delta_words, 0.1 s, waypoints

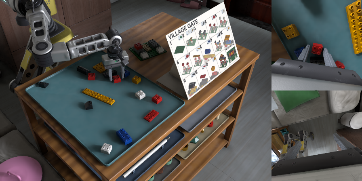R -1041 739 1525, 0 100 0, -70 0 71, 110. L -105 881 1070, 0 100 -1, -94 -1 -33, 46. Base. Camera 1691, -1 67 74, 100 2 0

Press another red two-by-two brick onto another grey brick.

R right 0 L down 8 ccw 1
